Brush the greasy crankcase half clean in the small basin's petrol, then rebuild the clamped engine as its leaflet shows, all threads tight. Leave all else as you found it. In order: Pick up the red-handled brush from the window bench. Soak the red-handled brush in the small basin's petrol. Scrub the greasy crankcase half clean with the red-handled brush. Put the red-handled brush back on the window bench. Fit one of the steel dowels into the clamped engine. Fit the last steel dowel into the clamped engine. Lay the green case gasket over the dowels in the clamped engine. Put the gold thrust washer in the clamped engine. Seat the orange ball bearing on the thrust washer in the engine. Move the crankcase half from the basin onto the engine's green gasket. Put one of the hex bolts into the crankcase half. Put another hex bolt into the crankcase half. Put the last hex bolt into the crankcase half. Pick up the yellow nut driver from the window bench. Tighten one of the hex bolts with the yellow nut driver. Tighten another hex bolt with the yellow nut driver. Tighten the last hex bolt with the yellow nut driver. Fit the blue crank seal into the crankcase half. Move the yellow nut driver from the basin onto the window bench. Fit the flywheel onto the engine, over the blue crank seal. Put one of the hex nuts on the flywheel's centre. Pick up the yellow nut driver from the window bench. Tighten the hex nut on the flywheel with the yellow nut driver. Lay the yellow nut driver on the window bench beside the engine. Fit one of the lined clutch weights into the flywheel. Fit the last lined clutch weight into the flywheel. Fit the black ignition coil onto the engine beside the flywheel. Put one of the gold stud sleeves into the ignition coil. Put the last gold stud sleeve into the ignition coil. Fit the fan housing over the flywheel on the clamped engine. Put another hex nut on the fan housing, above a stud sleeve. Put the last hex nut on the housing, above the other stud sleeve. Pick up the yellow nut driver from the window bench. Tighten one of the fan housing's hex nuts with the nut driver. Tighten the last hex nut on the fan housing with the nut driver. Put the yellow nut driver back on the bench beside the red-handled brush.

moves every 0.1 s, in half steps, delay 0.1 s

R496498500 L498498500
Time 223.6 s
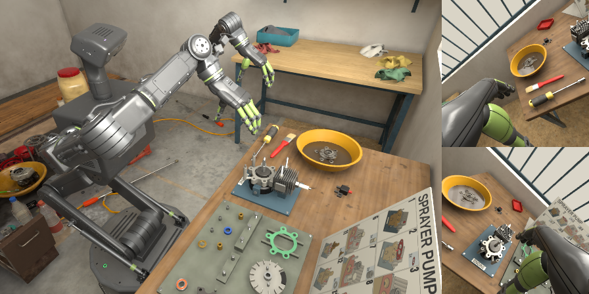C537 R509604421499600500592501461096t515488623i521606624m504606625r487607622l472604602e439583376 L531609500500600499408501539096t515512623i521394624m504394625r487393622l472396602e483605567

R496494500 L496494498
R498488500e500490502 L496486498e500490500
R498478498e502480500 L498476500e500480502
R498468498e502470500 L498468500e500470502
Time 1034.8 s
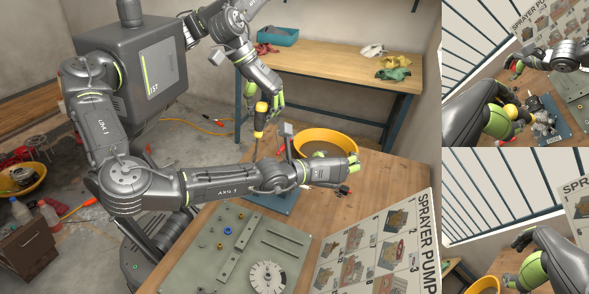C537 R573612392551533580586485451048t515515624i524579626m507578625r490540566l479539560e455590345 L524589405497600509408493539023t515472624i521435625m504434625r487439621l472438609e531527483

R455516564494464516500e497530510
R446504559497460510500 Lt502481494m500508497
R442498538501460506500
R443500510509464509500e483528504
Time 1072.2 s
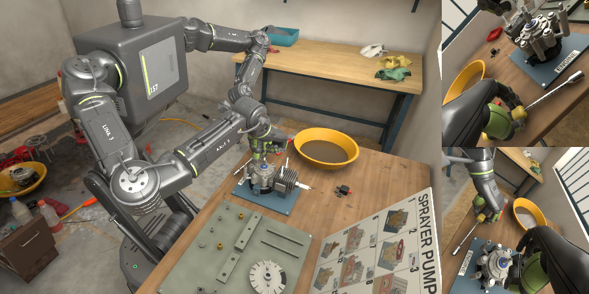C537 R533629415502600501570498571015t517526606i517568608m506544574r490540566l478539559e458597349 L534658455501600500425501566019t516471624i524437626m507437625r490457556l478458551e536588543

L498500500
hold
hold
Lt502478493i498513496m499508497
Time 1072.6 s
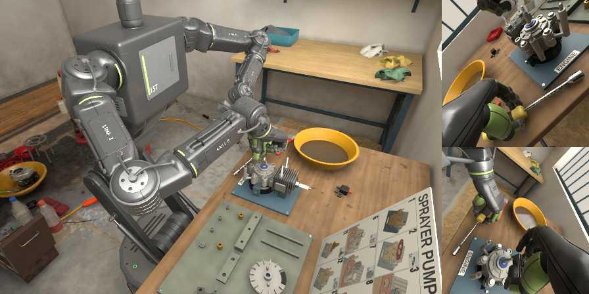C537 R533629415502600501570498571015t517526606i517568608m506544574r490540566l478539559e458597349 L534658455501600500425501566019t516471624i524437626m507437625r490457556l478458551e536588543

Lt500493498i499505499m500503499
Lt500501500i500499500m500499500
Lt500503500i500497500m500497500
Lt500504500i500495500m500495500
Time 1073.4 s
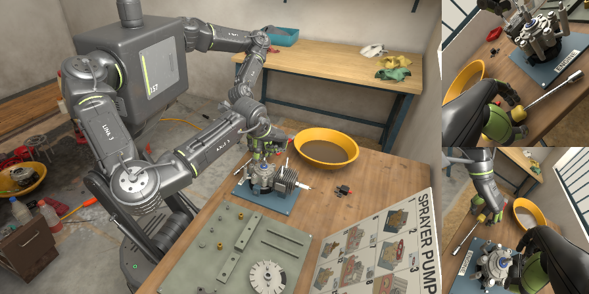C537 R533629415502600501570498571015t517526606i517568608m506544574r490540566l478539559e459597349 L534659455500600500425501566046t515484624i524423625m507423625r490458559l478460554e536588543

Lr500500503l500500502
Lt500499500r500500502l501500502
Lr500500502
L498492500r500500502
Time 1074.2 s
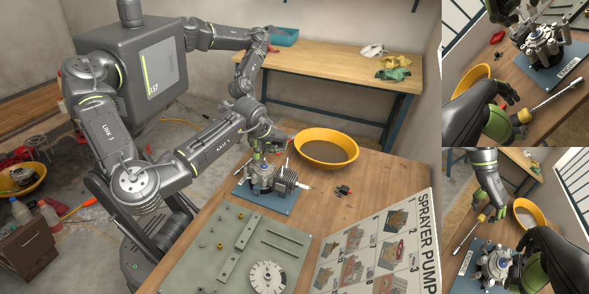C537 R533629415502600501570498571015t517526606i517568608m506544574r490540566l478539559e458597349 L534651455501600500425501566046t515484624i524423625m507422625r490460566l479461559e536585544

L496464500
hold
hold
hold
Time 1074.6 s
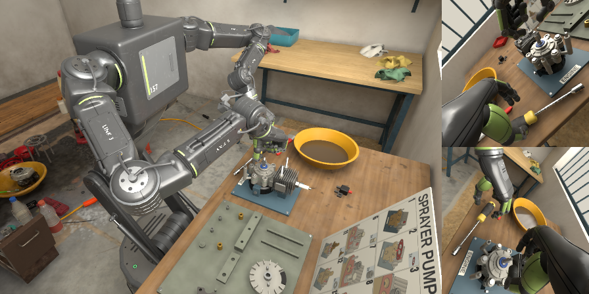C537 R533629415502600501570498571015t517526606i517568608m506544574r490540566l478539559e458597349 L533645455501600500425501566046t515484624i524423625m507422625r490460566l479461559e536582545

hold
hold
L498500500
hold
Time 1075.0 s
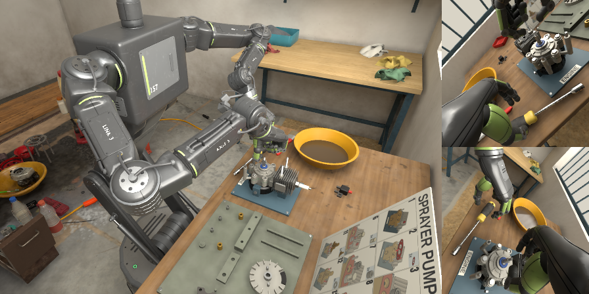C537 R533629415502600501570498571015t517526606i517568608m506544574r490540566l478539559e458597349 L533645455500600500425501566046t515484624i524423625m507422625r490460566l479461559e537582545

hold
hold
Rt500500501i500501502m500500501
Rt501494509i500509511m499501512
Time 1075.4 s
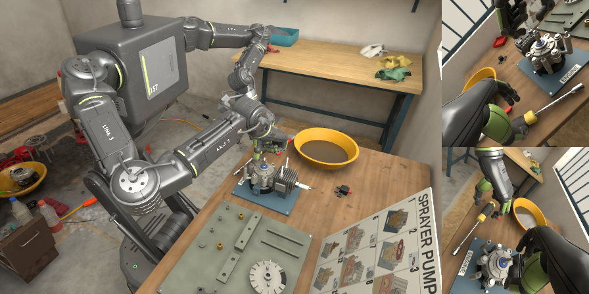C537 R533629415502600501570498571015t517526606i517568608m506544574r490540566l478539559e458597349 L533645455500600500425501566046t515484624i524423625m507422625r490460566l479461559e536582545

Rt500481517i501523517m498514535
Rt499470515i504531513m499537546
Rt498471507i506522505m501557535
Ri505509500m502545515
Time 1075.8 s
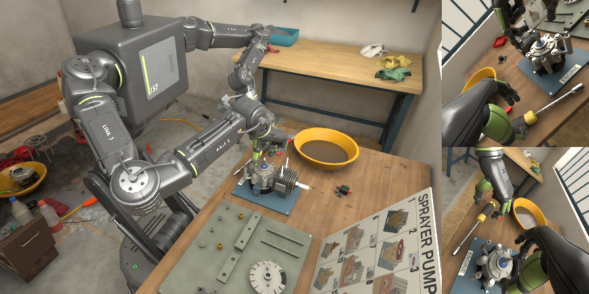C537 R533629415502600501570498571068t517500624i519599626m505569619r490540566l478539559e458597349 L533645455500600500425501566046t515484624i524423625m507422625r490460566l479461559e536582545

Rt499492498i503504498m501526501
hold
hold
hold
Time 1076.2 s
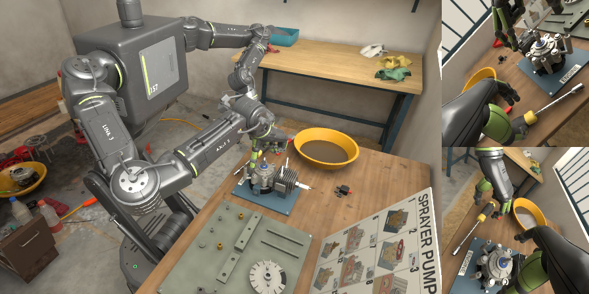C537 R533629415502600501570498571096t515488623i523602626m506606625r490540566l478539559e458597349 L533645455500600500425501566046t515484624i524423625m507422625r490460566l479461559e536582545

hold
hold
hold
hold
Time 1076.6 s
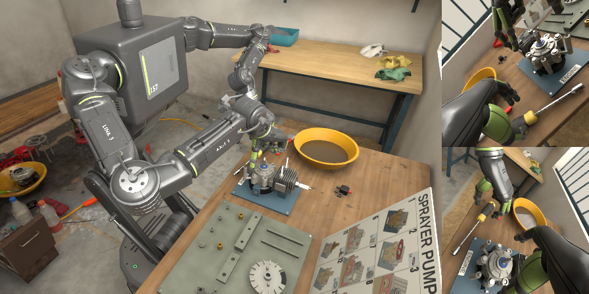C537 R533629415502600501570498571096t515488623i523601626m506606625r490540566l478539559e458597349 L533645455500600500425501566046t515484624i524423625m507422625r490460566l479461559e536582545

hold
hold
hold
hold
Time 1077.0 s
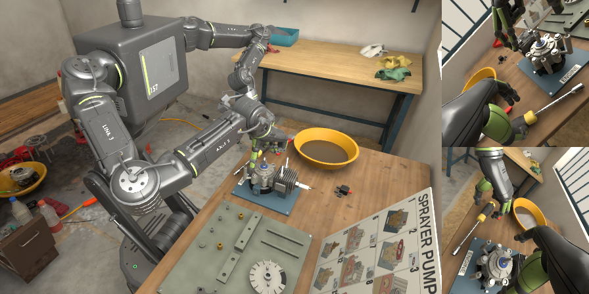C537 R533629415502600501570498571096t515488623i523601626m506606625r490540566l478539559e458597349 L533645455500600500425501566046t515484624i524423625m507422625r490460566l479461559e536582545

hold
hold
hold
hold
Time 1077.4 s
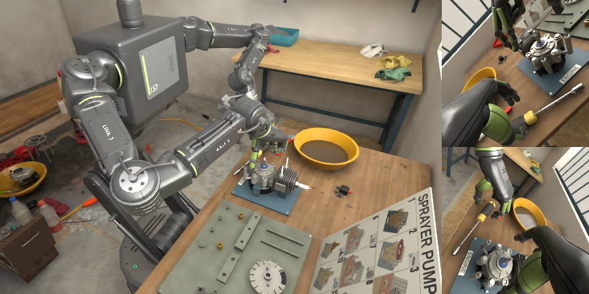C537 R533629415502600501570498571096t515488623i523601626m506606625r490540566l478539559e458597349 L533645455500600500425501566046t515484624i524423625m507422625r490460566l479461559e536582545

hold
hold
hold
hold
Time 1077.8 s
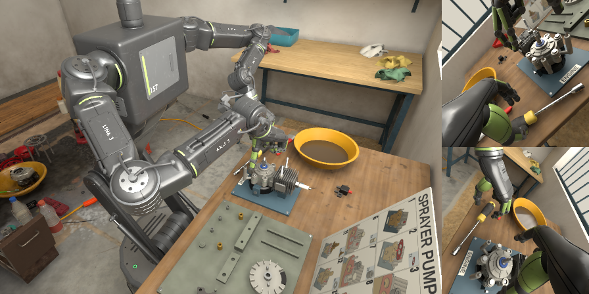C537 R533629415502600501570498571096t515488623i523601626m506606625r490540566l478539559e458597349 L533645455500600500425501566046t515484624i524423625m507422625r490460566l479461559e536582545

hold
hold
hold
hold
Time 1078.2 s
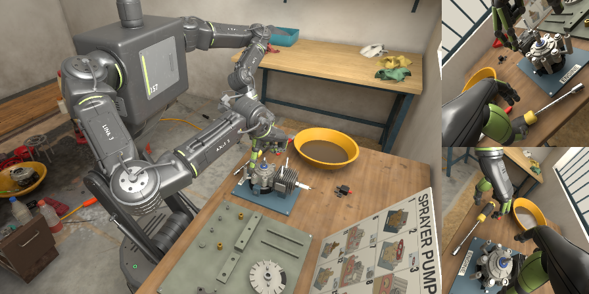C537 R533629415502600501570498571096t515488623i523601626m506606625r490540566l478539559e458597349 L533645455500600500425501566046t515484624i524423625m507422625r490460566l479461559e536582545

hold
hold
hold
hold
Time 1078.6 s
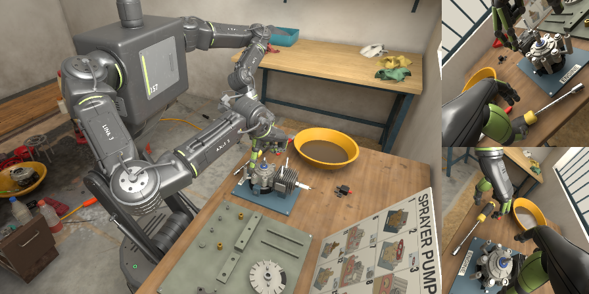C537 R533629415502600501570498571096t515488623i523601626m506606625r490540566l478539559e458597349 L533645455500600500425501566046t515484624i524423625m507422625r490460566l479461559e536582545

hold
hold
hold
hold
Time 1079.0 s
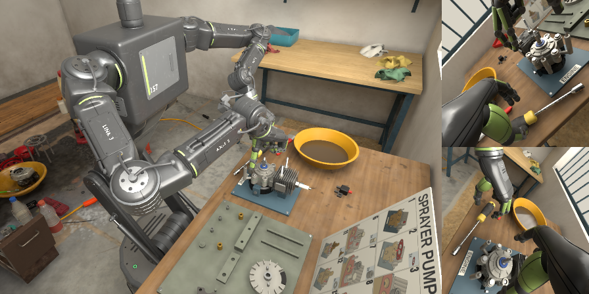C537 R533629415502600501570498571096t515488623i523602626m506606625r490540566l478539559e458597349 L533645455500600500425501566046t515484624i524423625m507422625r490460566l479461559e536582545

hold
hold
hold
hold
